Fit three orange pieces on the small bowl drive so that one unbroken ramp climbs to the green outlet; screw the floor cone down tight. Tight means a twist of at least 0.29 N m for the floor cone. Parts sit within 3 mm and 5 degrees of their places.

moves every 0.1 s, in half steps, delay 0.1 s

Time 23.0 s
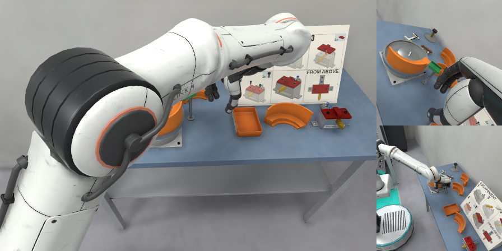C548 R528623392499600500442500582050t521531677i533602678m509602678r486557594l470556584e485538295

B548463499
B549463499
R494498498 B547465499
B543468500
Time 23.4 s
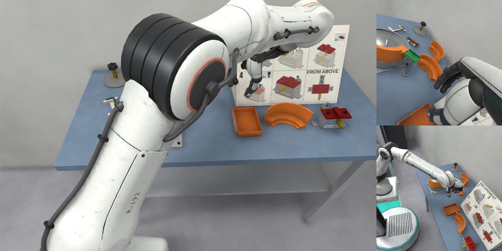C548 R546623411499600500443500582050t521531677i533602678m509602678r486557594l470556584e502538315

B536473500
B527480500
B517488499
hold
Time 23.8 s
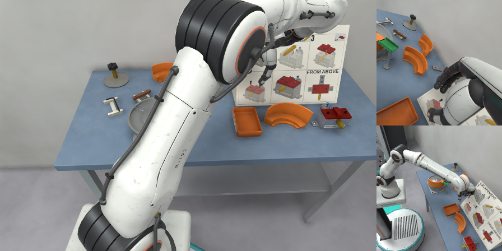C548 R557623424499600500443500582050t521531677i533602678m509602678r486557594l470556584e511538325

hold
hold
hold
R501502498500502500500
